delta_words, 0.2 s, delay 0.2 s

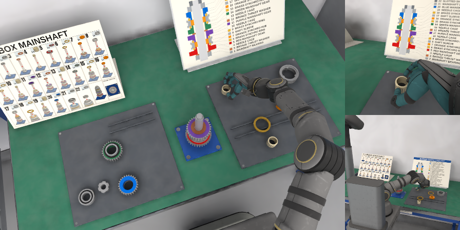R 145 966 542, -64 76 -10, -15 0 99, 25, tips 13 13 91, 13 65 91, 5 37 62. Base. Camera 983, -5 91 42, 100 5 0

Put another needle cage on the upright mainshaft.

R right 0 close 9t501505500i501492500m500500499
